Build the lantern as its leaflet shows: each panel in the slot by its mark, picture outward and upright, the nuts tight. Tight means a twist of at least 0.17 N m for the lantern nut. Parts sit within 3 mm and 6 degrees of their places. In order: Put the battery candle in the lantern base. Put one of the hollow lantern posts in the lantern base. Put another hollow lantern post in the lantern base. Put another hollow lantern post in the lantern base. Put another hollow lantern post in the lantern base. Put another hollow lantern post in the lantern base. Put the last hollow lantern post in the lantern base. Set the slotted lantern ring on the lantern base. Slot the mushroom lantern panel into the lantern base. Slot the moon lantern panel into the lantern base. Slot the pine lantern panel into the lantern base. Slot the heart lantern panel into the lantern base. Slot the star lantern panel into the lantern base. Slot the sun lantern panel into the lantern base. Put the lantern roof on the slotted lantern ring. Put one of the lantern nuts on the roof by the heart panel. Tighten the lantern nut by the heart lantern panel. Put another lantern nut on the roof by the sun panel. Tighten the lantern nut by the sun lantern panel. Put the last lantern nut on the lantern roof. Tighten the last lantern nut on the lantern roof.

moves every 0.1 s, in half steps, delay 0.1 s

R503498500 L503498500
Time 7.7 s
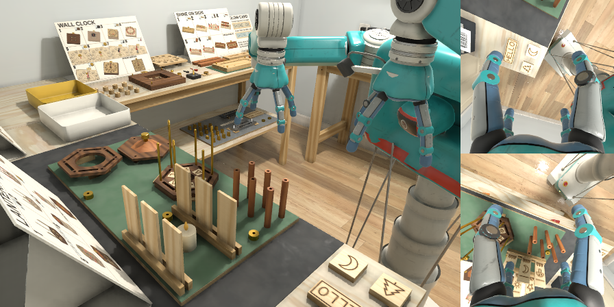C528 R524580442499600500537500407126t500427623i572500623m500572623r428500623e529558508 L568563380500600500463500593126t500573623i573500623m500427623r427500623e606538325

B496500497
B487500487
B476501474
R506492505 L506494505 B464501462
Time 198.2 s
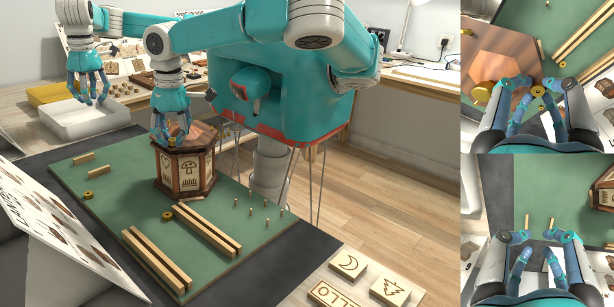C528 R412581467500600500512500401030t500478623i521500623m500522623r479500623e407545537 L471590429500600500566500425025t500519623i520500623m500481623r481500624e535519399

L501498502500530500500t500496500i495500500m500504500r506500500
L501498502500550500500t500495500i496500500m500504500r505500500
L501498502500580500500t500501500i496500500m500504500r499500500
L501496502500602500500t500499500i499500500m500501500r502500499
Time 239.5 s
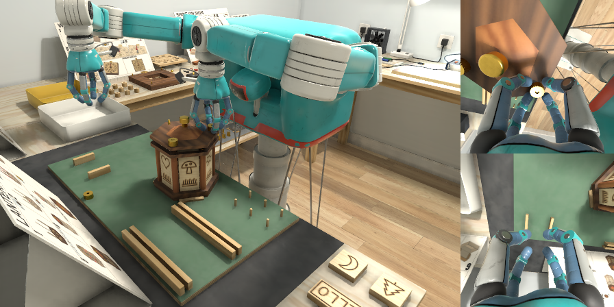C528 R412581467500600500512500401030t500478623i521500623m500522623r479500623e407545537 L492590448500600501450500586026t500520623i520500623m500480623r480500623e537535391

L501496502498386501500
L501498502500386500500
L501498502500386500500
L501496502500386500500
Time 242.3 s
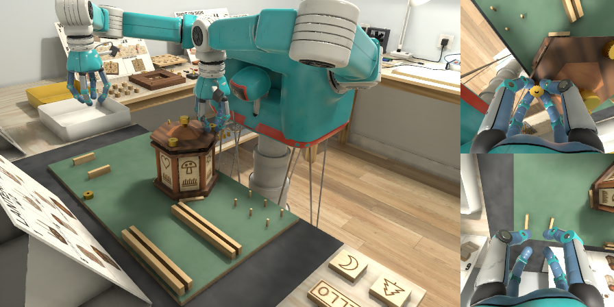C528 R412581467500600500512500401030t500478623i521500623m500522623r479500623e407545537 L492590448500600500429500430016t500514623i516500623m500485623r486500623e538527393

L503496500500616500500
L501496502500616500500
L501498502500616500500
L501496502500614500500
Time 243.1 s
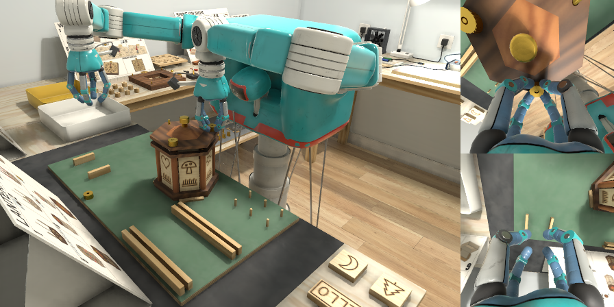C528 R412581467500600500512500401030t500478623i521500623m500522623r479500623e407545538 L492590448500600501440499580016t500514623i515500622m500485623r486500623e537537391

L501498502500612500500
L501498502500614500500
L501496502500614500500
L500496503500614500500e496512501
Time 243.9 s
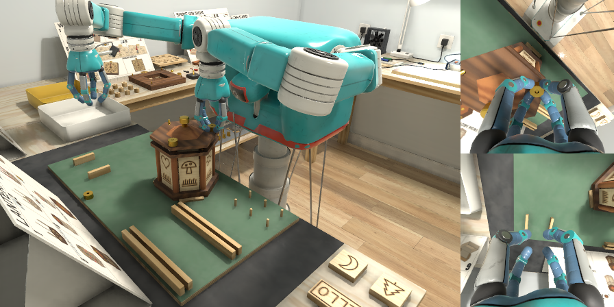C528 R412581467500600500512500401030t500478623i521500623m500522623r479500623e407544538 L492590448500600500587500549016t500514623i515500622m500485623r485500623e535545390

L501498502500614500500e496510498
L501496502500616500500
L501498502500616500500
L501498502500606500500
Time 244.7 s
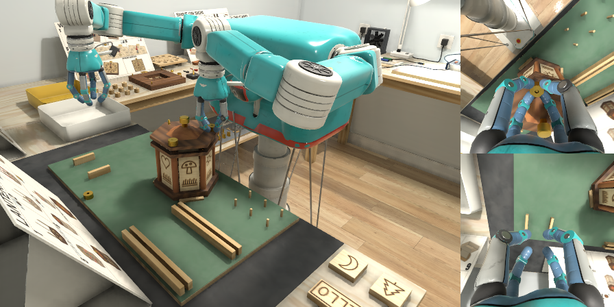C528 R412581467500600500512500401030t500478623i521500623m500522623r479500623e407543538 L492590448500600500574500433016t500514623i515500622m500485623r486500623e534549390

L501498502500494500500t500495498i495500498m500506497r506500497
L501498502500486500500t500498499i498500499m500502499r502500499
L501496502500470500500t500501500i501500500m500499500r499500500
L501496502500450500500t500502500i502500500m500498500r498500500
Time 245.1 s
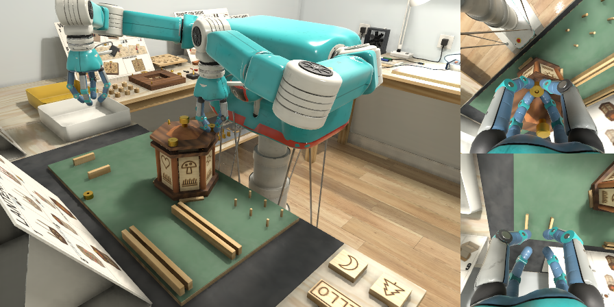C528 R412581467500600500512500401030t500478623i521500623m500522623r479500623e407543538 L492590448500600500579500438017t500515623i516500623m500484623r485500623e534549390

L501498502500420500500t500503500i503500500m500497500r497500500
L501498502500398500500t500503500i504500500m500496500r496500500
L501498502500388500500i503500500m500498500r497500500
L501496502500386500500t500502500i501500500e506480498
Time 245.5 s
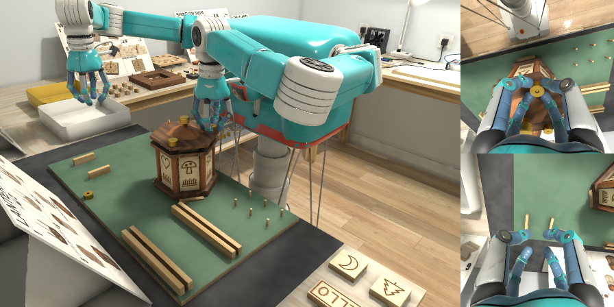C528 R412581467500600500512500401030t500478623i521500623m500522623r479500623e407543538 L492590448500600500600500497024t500519624i519500623m500481623r482500623e535546390

L501496502500386500500r499500500
L501498502500386500500r499500500
L503498500500386500500m500499501
L503498500500386500500
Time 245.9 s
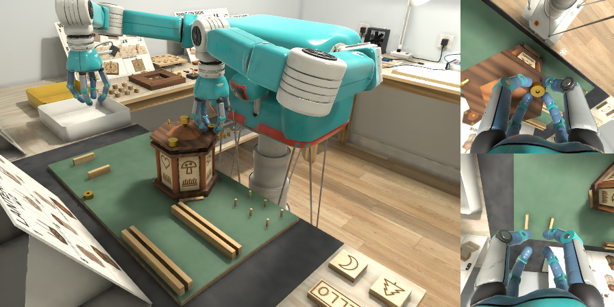C528 R412581467500600500512500401030t500478623i521500623m500522623r479500623e407543538 L492590448500600501569499573026t500520624i520500623m500481623r480500623e536543390

L501496502500386500500m500499500
L501496502498384501500e504476502
Re499508498 L501498502498384501500
L501496502500386500500
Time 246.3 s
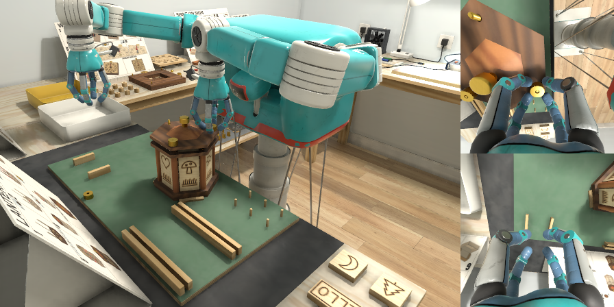C528 R412580467500600500512500401030t500478623i521500623m500522623r479500623e407544538 L492590448500600500490500600027t500520624i520500623m500480623r480500623e536538390

L500498500500388500500
L502498499500388500500
L501496502500388500500
L502496503500388500500e505474507
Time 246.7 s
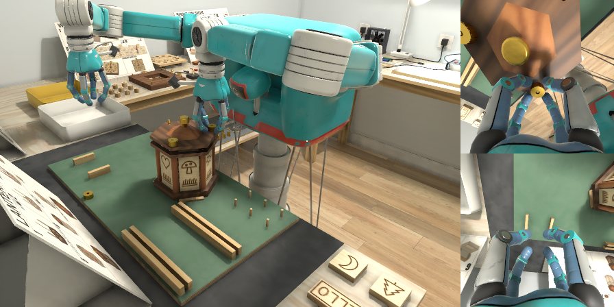C528 R412581467500600500512500401030t500478623i521500623m500522623r479500623e407544538 L492590448500600500419500559027t500520623i520500623m500480623r480500623e537535391

L501496502500386500500
L501496502500386500500
L501496502500386500500
L501496502500386500500
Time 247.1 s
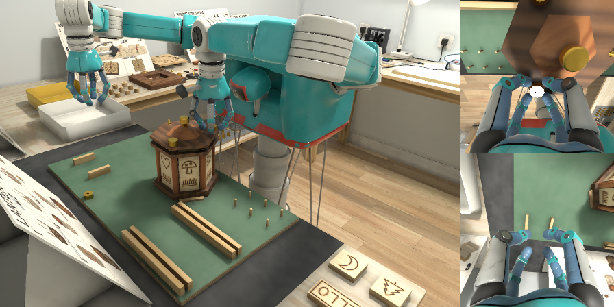C528 R412581467500600500512500401030t500478623i521500623m500522623r479500623e407545538 L492590448500600500402500479027t500520623i520500623m500479623r480500623e538529392

L501498502500384500500
L501498502500386500500
L503496500500386500500e506472508
L503496500500386500500
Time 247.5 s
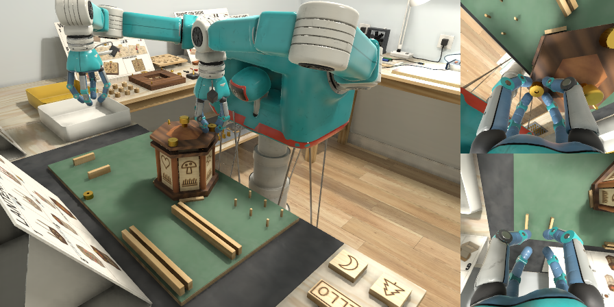C528 R412581467500600500512500401030t500478623i521500623m500522623r479500623e407545538 L492590448500600501451500413027t500520623i520500623m500479623r480500623e539524394

L501496502499386498500
L500498500499394498500
L500496500500434500500
L503496500500476500500
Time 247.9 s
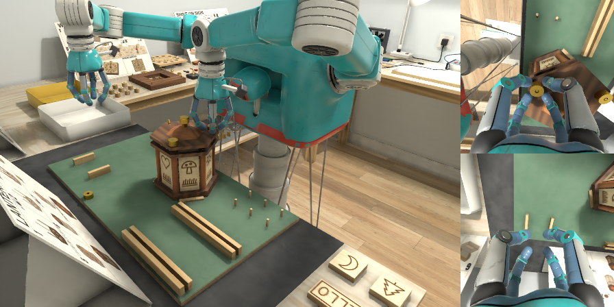C528 R412581467500600500512500401030t500478623i521500623m500522623r479500623e407545538 L492590448500600500527500404027t500520623i520500623m500479623r480500623e539520396

hold
L501496502500500500500
Lt500495500i497500501m500504500r505500500
L501496502500506500500t500494500i496500501m500505500
L501496502500514500500t500494500i496500500m500505500r506500500
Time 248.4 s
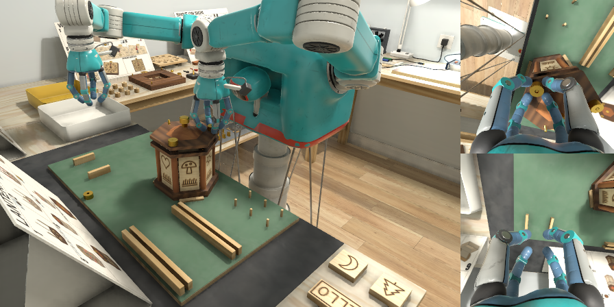C528 R412581467500600500512500401030t500478623i521500623m500522623r479500623e407545538 L492590448500600500531500405023t500517624i519500623m500481623r482500623e539520396

L501496502500532500500t500494500i494500500m500505500r506500500
L501498502500552500500t500499499i494500500m500505500r506500500
L501498502500578500500t500496498i496500498m500504498r504500498
L501498502501600502500t500493496i492500495m500509495r509500495
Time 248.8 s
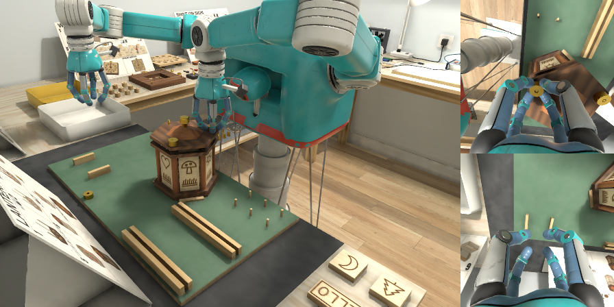C528 R412581467500600500512500401030t500478623i521500623m500522623r479500623e407545538 L492590448500600500502500400017t500515624i516500625m500484624r485500625e539523394

L501498502501612502500t500492496i491500494r509500494e497522492
L501496502500614500500
L501496502498614501500i492500496
L501496502498616501500
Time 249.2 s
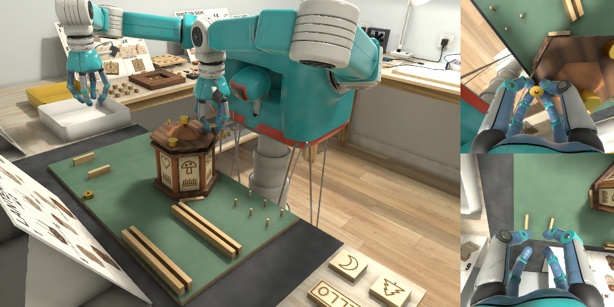C528 R412581467500600500512500401030t500478623i521500623m500522623r479500623e407545538 L492590448500600500428500430016t500514623i515500623m500484623r486500623e538528393

L503496500500616500500
L503496500500614500500
L501496502500614500500e498518494
L501496502500614500500
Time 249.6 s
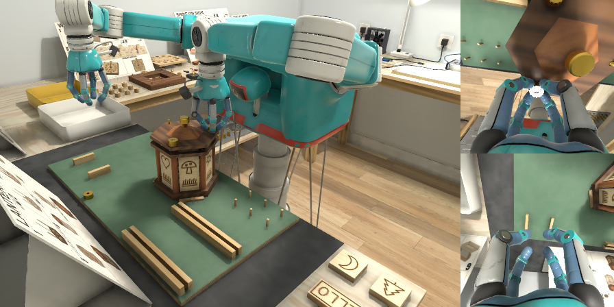C528 R412581467500600500512500401030t500478623i521500623m500522623r479500623e407545538 L492590448500600500400500508016t500514623i515500623m500484623r486500623e537533391

L501496502500614500500
L501496502500614500500
L501496502500614500500
L500496500500614500500
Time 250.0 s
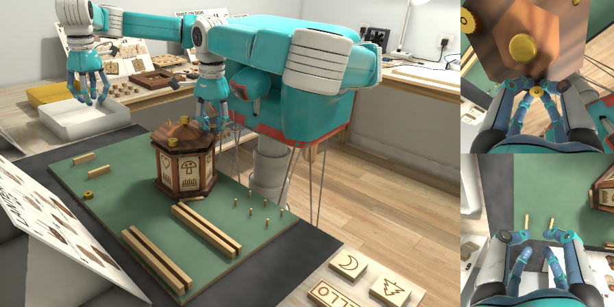C528 R412581467500600500512500401030t500478623i521500623m500522623r479500623e407545538 L492590448500600500440500580016t500514623i515500623m500484623r486500623e536537391

L500496500500612500500e497512500
L500496500500614500500
L501496502500614500500
L501496502502614499500
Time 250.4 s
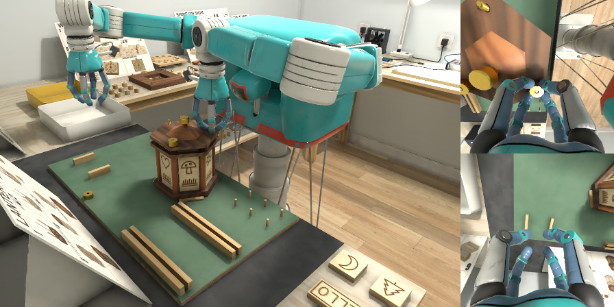C528 R412581467500600500512500401030t500478623i521500623m500522623r479500623e407545538 L492590448500600500520500598016t500514623i515500623m500484623r485500623e536541390

L500496503502614499500
L500496503500614500500
L500496503501614502500
L500496500500614500500e497510500
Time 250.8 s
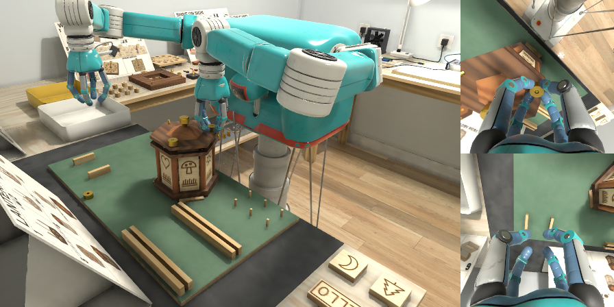C528 R412581467500600500512500401030t500478623i521500623m500522623r479500623e407545538 L492590448500600500587500550016t500514623i515500623m500485623r485500623e535545390

L498496501500616500500
L500498503500616500500
L500498503500614500500
L500496503500606500500
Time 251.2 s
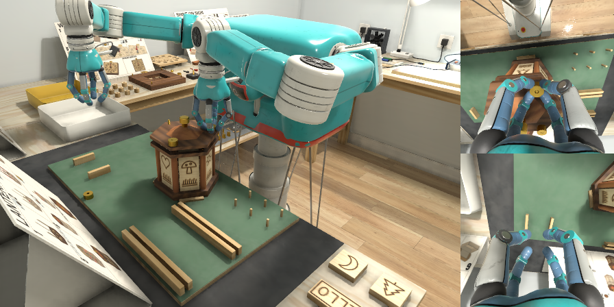C528 R412581467500600500512500401030t500478623i521500623m500522623r479500623e407545538 L492590448500600500595500467016t500514623i515500623m500485623r486500623e534548390

L501496502500568500500
hold
hold
hold
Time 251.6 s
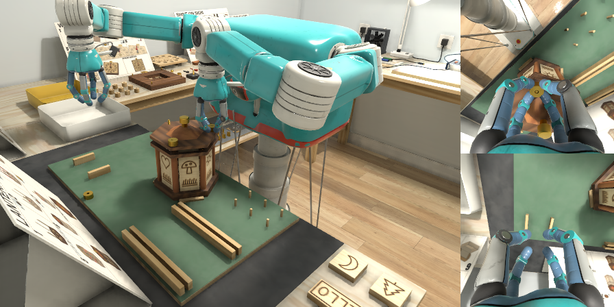C528 R412581467500600500512500401030t500478623i521500623m500522623r479500623e407545538 L492590448500600500574500433016t500514623i515500623m500485623r486500623e534549390

L501496502500494500500t500497498i496500498m500505498r504500498
L501496502500486500500t500500499i499500500m500501500r501500500
L501496502500470500500t500501500i501500500m500498500r499500500
L501498502500450500500t500502500i503500500m500497500r497500500
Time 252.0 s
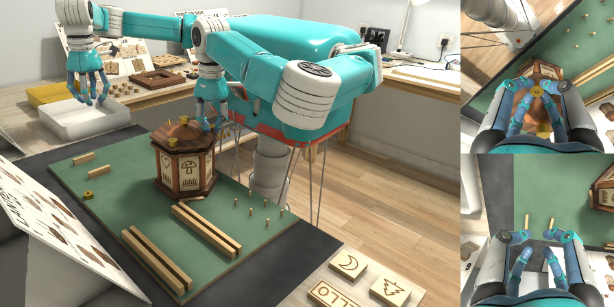C528 R412581467500600500512500401030t500478623i521500623m500522623r479500623e407545538 L492590448500600500579500439018t500515623i516500623m500484623r485500623e534549390

L501498502500422500500t500503500i504500500m500496500r496500500
L501498502500398500500t500503500
L501498502500388500500t500503500i502500500m500499500e503480498
L501498502498386501500t500501500i500500499
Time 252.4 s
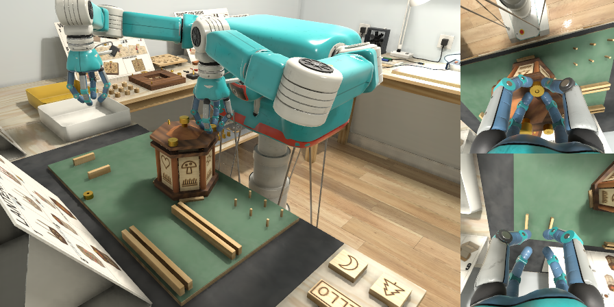C528 R412581467500600500512500401030t500478623i521500623m500522623r479500623e407545538 L492590448500600500600500496024t500519623i520500623m500481623r482500623e535546390

L503498500498384501500r499500500
L503496500500384500500t500501500
L503496500500386500500i500500501r499500500
L501498502500386500500m500499500
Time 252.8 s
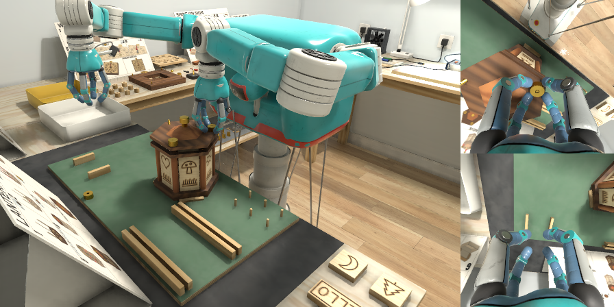C528 R412581467500600500512500401030t500478623i521500623m500522623r479500623e407545538 L492590448500600500568500573026t500520623i519500622m500481623r481500623e535543390

L501498502500386500500i501500501
L501496502500386500500e506476501
L501498502498386501500
L501498502498386501500
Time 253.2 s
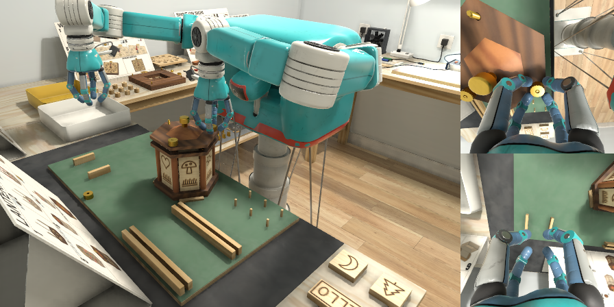C528 R412580467500600500512500401030t500478623i521500623m500522623r479500623e407544538 L492590448500600501490499600027t500520623i520500623m500480623r480500623e536538391

L501498502500388500500
L501496502500388500500
L501496502500388500500
L501496502500388500500
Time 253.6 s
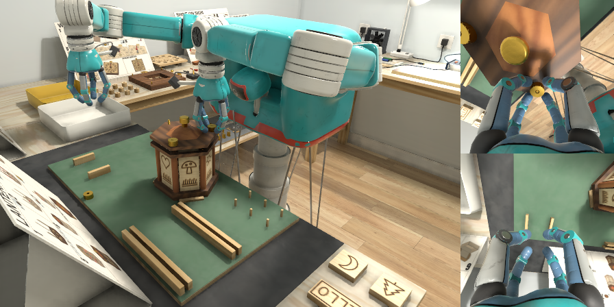C528 R412581467500600500512500401030t500478623i521500623m500522623r479500623e407545538 L492590448500600500419500559027t500520623i520500623m500480623r480500623e537535391

L503496500500386500500e505474507
L502498499498384501500
L501498502498386501500
L501498502500386500500
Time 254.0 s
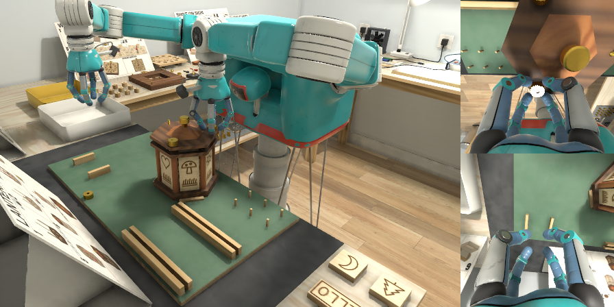C528 R412581467500600500512500401030t500478623i521500623m500522623r479500623e407545538 L492590448500600500402500479027t500520623i520500623m500480623r480500623e538530392

L501496502500386500500
L500496500500386500500
L501496502500386500500e504472509
L501496502500384500500
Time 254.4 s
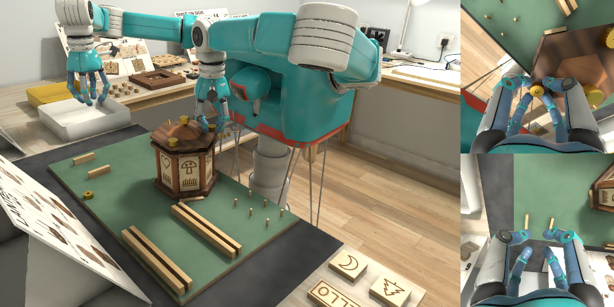C528 R412581467500600500512500401030t500478623i521500623m500522623r479500623e407545538 L492590448500600500451500413027t500520623i520500623m500480623r480500623e539525394

L501496502500384500500
L501498502500394500500
L501498502500434500500
L503496500500476500500
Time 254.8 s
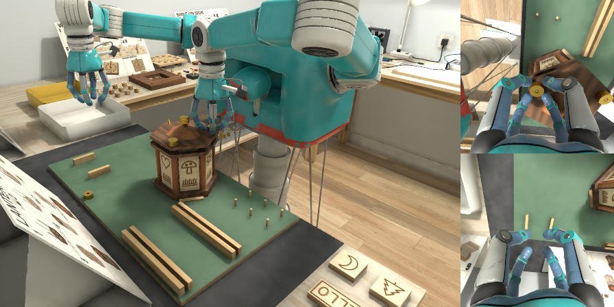C528 R412581467500600500512500401030t500478623i521500623m500522623r479500623e407545538 L492590448500600500528500404027t500520623i520500623m500480623r480500623e539520395

hold
hold
L501496502500506500500t500495500i495500500m500504500r504500500
L501496502500514500500m500505500r505500500
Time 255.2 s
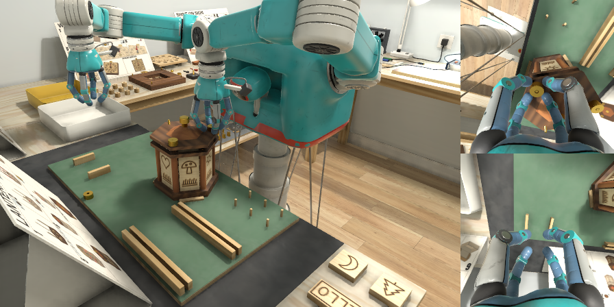C528 R412581467500600500512500401030t500478623i521500623m500522623r479500623e407545538 L492590448500600500531500405027t500520623i520500623m500480623r480500623e539520395

L501496502500530500500t500494500i494500500r505500500
L501498502500550500500t500495500i494500500m500505500r505500500
L501498502500578500500t500499499i498500499m500501499r502500499
L501498502500602500500t500493496i489500494m500510495r511500494
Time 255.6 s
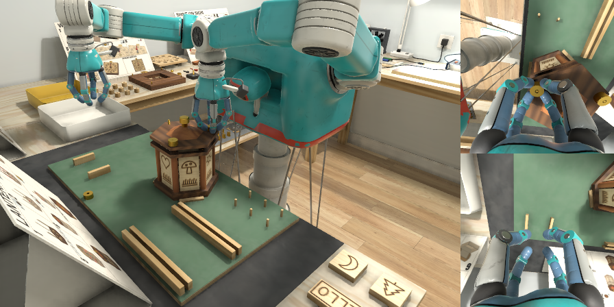C528 R412581467500600500512500401030t500478623i521500623m500522623r479500623e407545538 L492590448500600500503500400018t500515624i515500624m500484624r484500624e539523394

L500498500500612500500t500486492i480500488m500519489r520500488
L501496502500612500500t500482489i475500483m500525484r526500483e498516494
L501496502501612502500r525500484
L501496502501614502500i476500484
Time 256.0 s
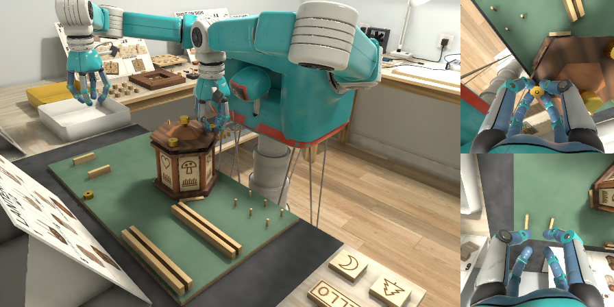C528 R412581467500600500512500401030t500478623i521500623m500522623r479500623e407545538 L492590448500600500429500430014t500514623i514500623m500486622r486500623e538528393

L501496502498614501500m500523485
L501496502498612501500t500484490i476500485
L501496502500612500500
L501496502500614500500
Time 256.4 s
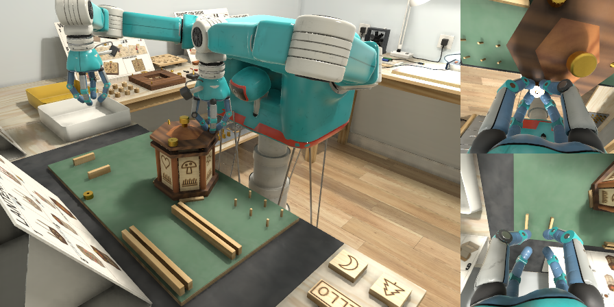C528 R412581467500600500512500401030t500478623i521500623m500522623r479500623e407545538 L492590448500600500400500506014t500513622i514500623m500486622r486500623e537533391

L501496502500614500500
L501496502500612500500
L503496500500612500500e499510498
L503496500500612500500
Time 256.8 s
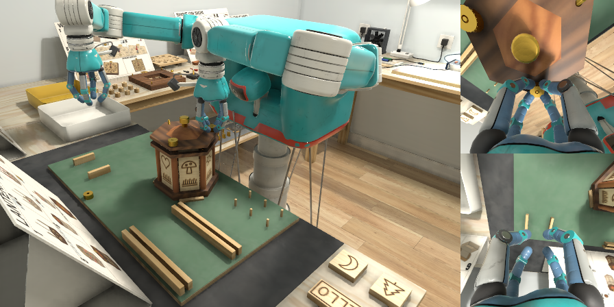C528 R412581467500600500512500401030t500478623i521500623m500522623r479500623e407545538 L492590448500600500438500578014t500513622i514500623m500486622r486500623e536537391

L501496502500612500500
L501496502500612500500
L501496502500612500500
L501496502500614500500
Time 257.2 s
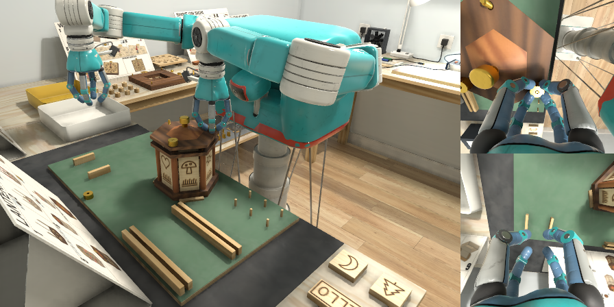C528 R412581467500600500512500401030t500478623i521500623m500522623r479500623e407545538 L492590448500600500516500599014t500513622i514500623m500486622r486500623e536541390

L501496502502614499500
L501496502502614499500
L501496502500614500500
L500496503500614500500
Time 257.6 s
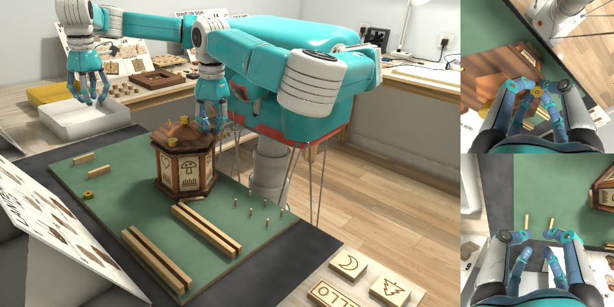C528 R412581467500600500512500401030t500478623i521500623m500522623r479500623e407545538 L492590448500600501584499554014t500514622i514500623m500486622r486500623e535545390

L500496503500614500500e497506500
L501496502500614500500
L501496502500616500500
L501496504500608500500
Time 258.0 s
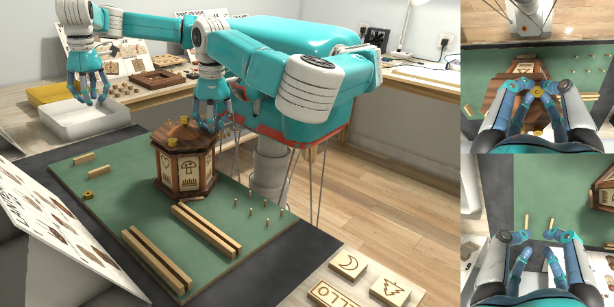C528 R412581467500600500512500401030t500478623i521500623m500522623r479500623e407545537 L492590448500600500597500474015t500514623i514500623m500486622r486500623e534548390

L501496504501568502500
L500496503500528500500i478500486m499521487
Li481500488m499518490r527500483
Lt500481489i481501488m499517490
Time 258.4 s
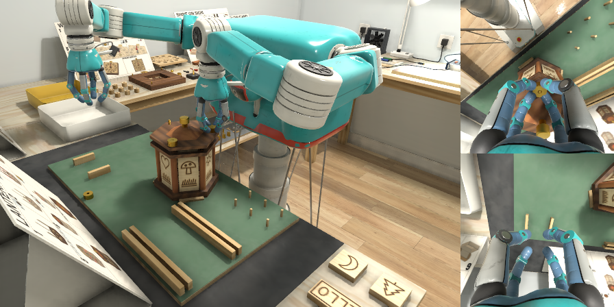C528 R412581467500600500512500401030t500478623i521500623m500522623r479500623e407545537 L492590448500600500578500438014t500516623i512500622m500489621r483500623e534549390

Lt500485492i485501491m499513492r522501488
Lt500495498i495500498m500505498r508500497
Lt500501500i501500500m500499500r499500500
Lt500502500i502500500m500498500r498500500
Lt500502499i502500499m500497499r497500499
Lt500502499i502500499m500497499r497500499
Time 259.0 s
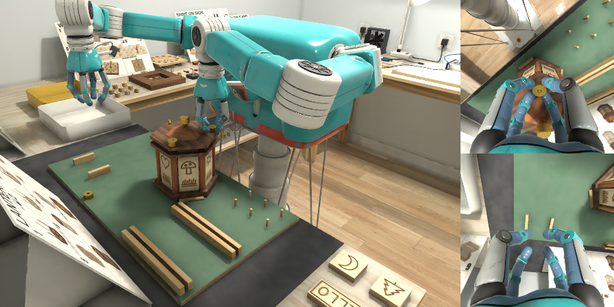C528 R412581467500600500512500401030t500478623i521500623m500522623r479500623e407545537 L492590448500600500578500437020t500520624i515500623m500486621r481500623e534549390

Lm500498500r497500500
hold
L503498500500494500500
L503496500500462500500
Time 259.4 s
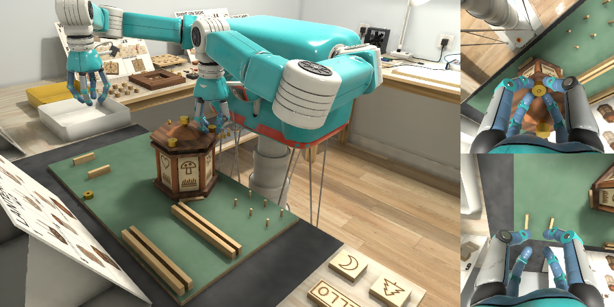C528 R412581467500600500512500401030t500478623i521500623m500522623r479500623e407545537 L492590448500600500579500439023t500521623i516500622m500484621r479500623e534549390

L503498500500428500500t500499500
L502498499500412500500i503500500m500499500
L502498499500416500500i503500501m500498501
L502496499500446500500
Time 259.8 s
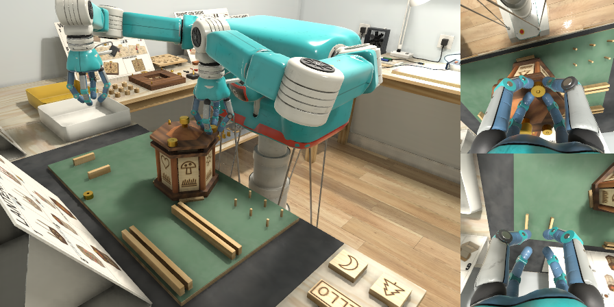C528 R412581467500600500512500401030t500478623i521500623m500522623r479500623e407545537 L492590448500600501600500492023t500520623i518500622m500483621r479500623e535547390

hold
Li501500500m500498500r501500500
L501498502498500501500t500501500i501500500m500498501
Li501500500m500498501
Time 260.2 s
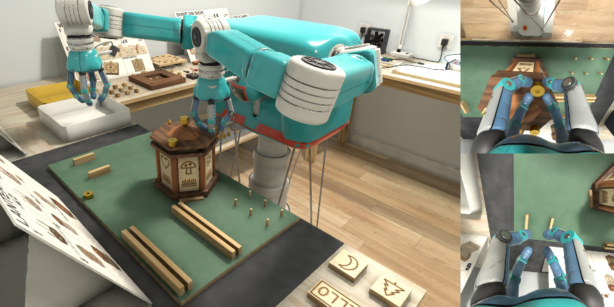C528 R412581467500600500512500401030t500478623i521500623m500522623r479500623e407545537 L492590448500600500600500501025t500520623i519500623m500481622r479500623e535547390

L501498502500500500500i501500500m500498501
Lt500496500i496500500m500503500r504500500
Lm500504500r505500500
Lt500495500i496500500m500505500r505500500
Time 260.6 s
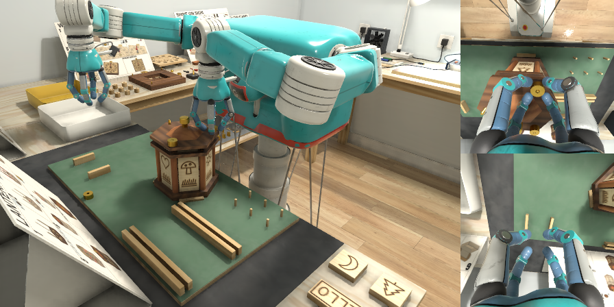C528 R412581467500600500512500401030t500478623i521500623m500522623r479500623e407545537 L492590448500600500600500501022t500518623i517500623m500482623r482500623e535547390

Lt500495500i495500500m500505500r505500500
Lt500499500i495500500m500505500r505500500
Lt500499499i498500499m500502499r502500499
Lt500492496i489500494m500511494r512500494
Lt500485492i480500488m500520488r521500487
